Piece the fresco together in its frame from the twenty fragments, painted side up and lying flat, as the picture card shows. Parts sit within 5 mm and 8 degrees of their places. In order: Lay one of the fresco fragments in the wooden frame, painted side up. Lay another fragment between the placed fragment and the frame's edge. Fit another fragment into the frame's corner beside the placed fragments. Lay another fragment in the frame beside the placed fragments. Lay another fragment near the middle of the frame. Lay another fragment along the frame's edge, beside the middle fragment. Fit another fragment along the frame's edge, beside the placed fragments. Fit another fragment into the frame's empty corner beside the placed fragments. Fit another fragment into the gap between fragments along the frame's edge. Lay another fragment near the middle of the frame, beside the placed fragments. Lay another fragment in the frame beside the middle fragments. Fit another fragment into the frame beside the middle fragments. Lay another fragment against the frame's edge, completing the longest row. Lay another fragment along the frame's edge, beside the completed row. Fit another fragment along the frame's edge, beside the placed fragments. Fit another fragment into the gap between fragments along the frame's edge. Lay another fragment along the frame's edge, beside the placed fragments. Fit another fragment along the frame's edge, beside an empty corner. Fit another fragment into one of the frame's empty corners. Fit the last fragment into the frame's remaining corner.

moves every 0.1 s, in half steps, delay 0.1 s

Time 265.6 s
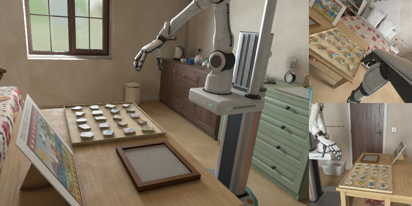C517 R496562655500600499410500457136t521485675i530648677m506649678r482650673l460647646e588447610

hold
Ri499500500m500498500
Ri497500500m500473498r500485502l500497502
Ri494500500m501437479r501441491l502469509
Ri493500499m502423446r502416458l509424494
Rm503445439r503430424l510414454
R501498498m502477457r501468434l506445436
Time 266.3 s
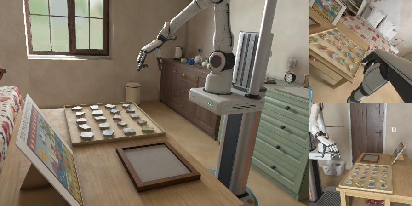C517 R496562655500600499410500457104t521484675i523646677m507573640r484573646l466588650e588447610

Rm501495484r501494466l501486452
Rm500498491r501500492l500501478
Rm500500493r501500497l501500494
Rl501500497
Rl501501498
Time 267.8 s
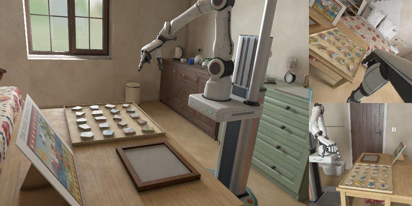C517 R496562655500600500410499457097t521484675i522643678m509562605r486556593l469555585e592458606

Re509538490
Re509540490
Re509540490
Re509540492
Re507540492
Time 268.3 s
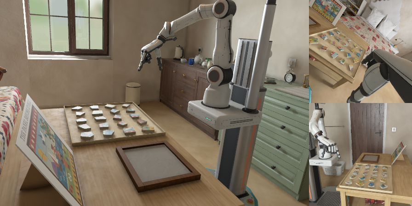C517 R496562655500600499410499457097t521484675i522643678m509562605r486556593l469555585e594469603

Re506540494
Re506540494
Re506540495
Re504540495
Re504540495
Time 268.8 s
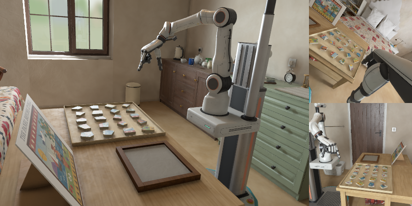C517 R496562655500600499410499457097t521484675i522643678m509562605r486556593l469555585e596478602

Re503540497
Re503540497
Re503540497
Re503540499
Re501540498
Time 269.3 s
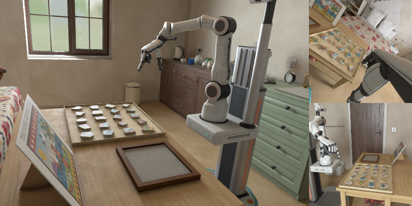C517 R496561655500600500410499457097t521484675i522643678m509562605r486556593l469555585e597491600

Re500540500
Re500540500
Re500542500
Re499536502
R501502498e499528502
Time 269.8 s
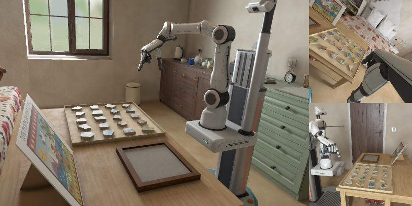C517 R496562655500600499410499457097t521484675i522643678m509562605r486556593l469555585e597500600

Re499522502
Re499518502
Re499514502
hold
Re500508500
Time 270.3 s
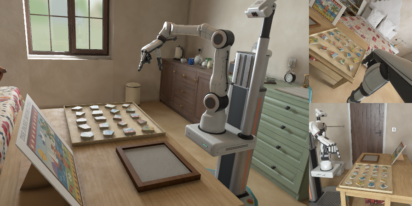C517 R496562655500600499410500457097t521484675i522643678m509562605r486556593l469555585e597506600

hold
hold
hold
hold
R499502491500502500500t500503501i499499500
R497502476t500508501i500493500
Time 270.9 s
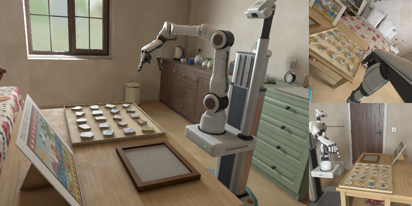C517 R496562655500600499410500457096t521485675i522642678m509562605r486556593l469555585e597507600

R490504445497504503500t500511501i500491500
R485508414496508505500t500512500i500492499
R481510392496510505500t500512500i500491499
R479510380494510505500t500513500i500489500
R478510376494512506500t500513500i500488500
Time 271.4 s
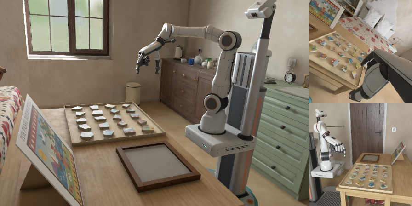C517 R492564631498600496407496464069t522504677i522626678m509562605r486556593l469555585e608507592

R479510378494512506500t500512500i500488500
R479508380493510508500t500511500i500488495
R477510378491510508500t500510497i500488487
R479510378491510508500t500510492i502488480
R479510380491510508500t500510484i501493486
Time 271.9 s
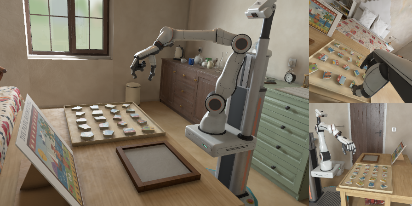C517 R486567597493599491404491474039t522522673i522604665m509562605r486556593l469555585e622510592

R477510380491510508500t501507485i501497492
R477510378492512506500t500503491i500499497
R477510378490512505500t500503496i500500499r500501500
R477510380489510507500t500505499i500497500m500500498r500501499l501500498
R477510378489510507500t501501497i500499500m500500501r500501500l501500500
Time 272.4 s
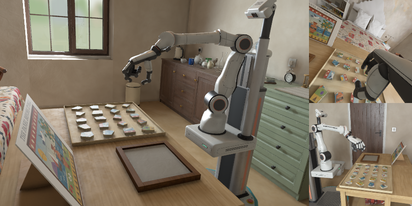C517 R480570567489598486402487485030t522530659i523601657m509562605r486557593l469555585e622510600

R477508378489510507500t500501501i500498499m501500500l501500500
R477510378490510505500t501500497i500501500m500500501r500500501l500500501
R475510377490510505500i500501500
R475510377490508505500
R477510378490508505500
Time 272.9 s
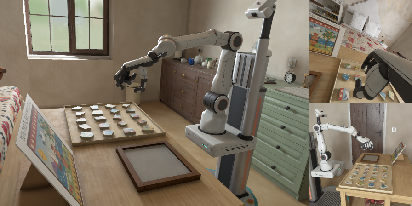C517 R474573534484597481402483496027t523533655i523600656m509562605r486557594l470555585e609507603

R477510378490510505500
R477508378490510505500
R477508380490510505500
R477510380489510503500
R477510386489508503500
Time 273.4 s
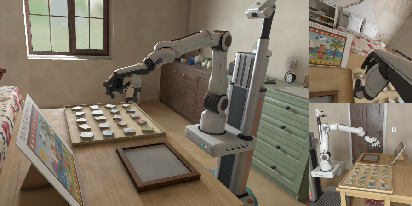C517 R468576500479595476402480507027t523533655i523600656m509562605r486557594l470555585e591507591

R480508397491508503500
R486504418492506504500
R489502440494504505500
R493500469495502503500
R496498486
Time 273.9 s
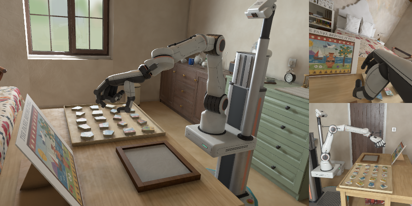C517 R463578476476593472403479514027t524533655i523600656m509562605r486557594l470555585e578512575

hold
R501498503
hold
R501498503
hold
hold
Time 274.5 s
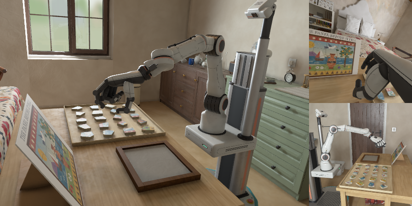C517 R463578475476593471403479514027t523533655i523600656m509562605r486557594l470555585e578513573

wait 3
R501496504
hold
R503496505
hold
hold
R496498511500502500500
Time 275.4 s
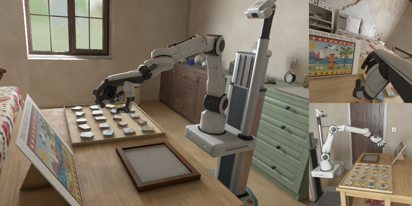C517 R463578476476593471403479514027t523533655i523600656m509562605r486557594l470555585e578513574

R488498526501504498500
R472496556501504496500
R455496584504506495500
R444496606504508493500
R439498615505510491500
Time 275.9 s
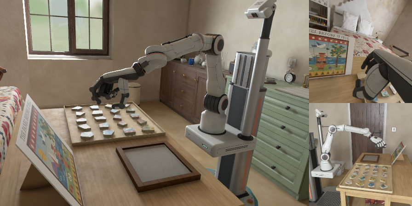C517 R455578489478594474403482518027t524533655i523600656m509562605r486557594l470555585e577512577

R440496618507510492500
R440496618507510492500
R438496619506512494500
R436498618506512494500
R439500615508512494500
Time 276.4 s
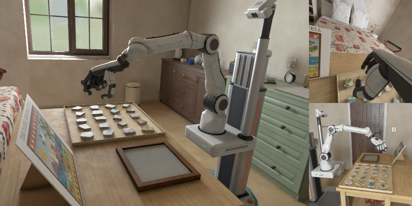C517 R438578521483597480404489526027t524533655i523600656m509562605r486557594l470555585e572512582

R439500615508510494500
R438512617508510494500
R438528619508512494500
R438556617508512494500
R436576616508512496500
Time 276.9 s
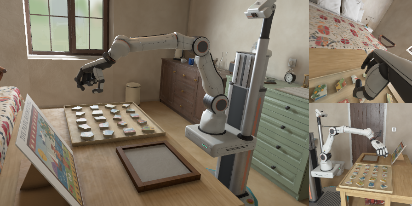C517 R419585557490599489407494535027t524533655i523600656m509562605r486557594l470555585e558517587

R437588614508512496500
R439592615508510496500
R440588613508510496500
R437580614509512497500
R439568609509512497500
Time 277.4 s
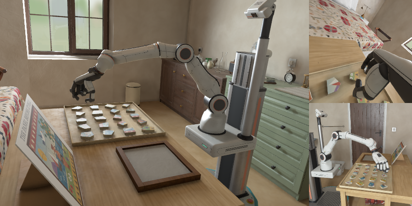C517 R401609589496600496410498544027t524533655i523600656m509562605r486557594l470555585e539530592

R446554600509510499500
R459536579506508500500
R467522559506506500500
R482510532
R491504514
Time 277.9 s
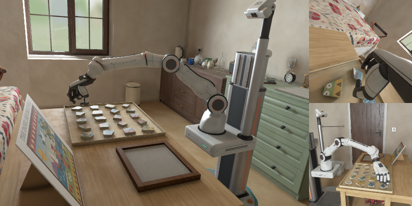C517 R391619608499600500413499549027t524533655i523600656m509562605r486557594l470555585e527543597

hold
R501498498
hold
hold
hold
hold
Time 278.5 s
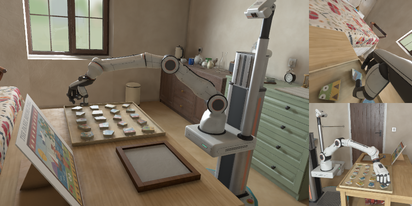C517 R390619609498600501413498549027t524533655i523600656m509562605r486557594l470555585e526544598

hold
hold
hold
R503496497
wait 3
R503502499
R503504499
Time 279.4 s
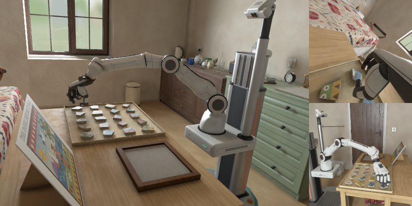C517 R390619608498600501413498549027t524533655i523600656m509562605r486557594l470555585e527544598

R501512498500498500500
R501520498
R503528499
R503530499
R502528501
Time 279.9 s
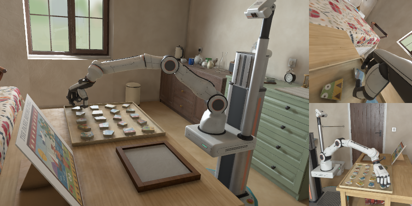C517 R390624608498600501413498549027t524533655i523600656m509562605r486557594l470555585e526545598

R502522501
R502510501
hold
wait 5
Rt501507500i501495500
hold
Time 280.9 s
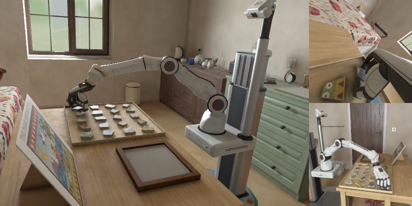C517 R390628608498600501413498549027t523533654i523600656m509562605r486557594l470555585e525545598

hold
R504504499t500499500i500499500
Rt500501499i500497499m500500498r500500498l501500498
Rt500504499i501494498m500499495r500500496l501501496
Rt500505499r500500496
Rt500506499i501494499m500500495r500500496l501501496
